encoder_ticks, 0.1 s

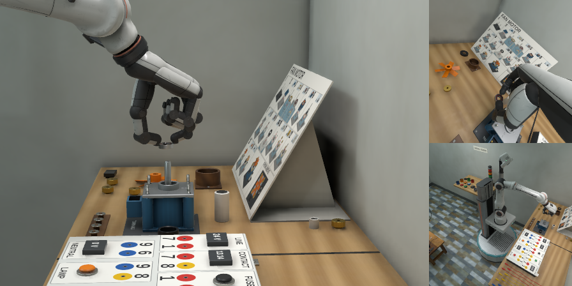R joints -19 -8 111 3 48 -31, 536 232 138, -3 7 -100, 87 50 1, 9, tips 24 45 155, 25 86 157, 9 64 89, -14 60 80, -31 59 72. Torso joints 302. Base. Camera 672 -1046 390, -4 98 -19, 100 4 0
1836,1958,3308,2086,2599,1692,9,24,45,155,25,86,157,9,64,89,-14,60,80,-31,59,72,302,0,0,2048

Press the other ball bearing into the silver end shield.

1918,1947,3300,2117,2655,1579,0,26,56,150,27,75,151,9,63,90,-14,60,80,-30,59,72,302,0,0,2048
